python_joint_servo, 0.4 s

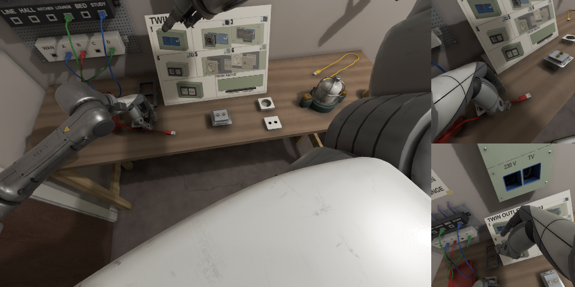R joints 126 75 -119 128 -126 51 -18, 598 -193 1129, 47 58 -66, 69 -72 -14, 11, tips 15 31 134, 16 70 136, 7 47 80, -11 43 71. L joints 47 32 -58 110 52 -63 47, 561 -47 856, -30 -24 -92, -78 62 9, 12, tips 15 -30 135, 16 -70 136, 7 -47 80, -11 -44 71. Torso joints 716. Base. Head -31 60. Camera 112 -35 1397, 42 -25 -87, -51 -86 0
right.servo_j([2.199, 1.310, -2.079, 2.229, -2.205, 0.894, -0.316])
right.gripper.move(0.011)
right.move_thumb(0.015, 0.031, 0.134)
right.move_index(0.016, 0.070, 0.136)
right.move_middle(0.007, 0.047, 0.080)
right.move_ring(-0.011, 0.043, 0.071)
left.servo_j([0.827, 0.557, -1.015, 1.926, 0.911, -1.097, 0.814])
left.gripper.move(0.012)
left.move_thumb(0.015, -0.030, 0.135)
left.move_index(0.016, -0.070, 0.136)
left.move_middle(0.007, -0.047, 0.080)
left.move_ring(-0.011, -0.044, 0.071)
torso.move(0.716)
base.move(0.000, 0.000, 0.000)
head.move(-0.539, 1.053)

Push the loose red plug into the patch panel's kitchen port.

right.move_thumb(0.015, 0.031, 0.135)
right.move_ring(-0.011, 0.044, 0.071)
left.servo_j([0.784, 0.552, -1.005, 1.931, 0.896, -1.047, 0.811])
left.move_thumb(0.015, -0.030, 0.134)
left.move_index(0.016, -0.071, 0.136)
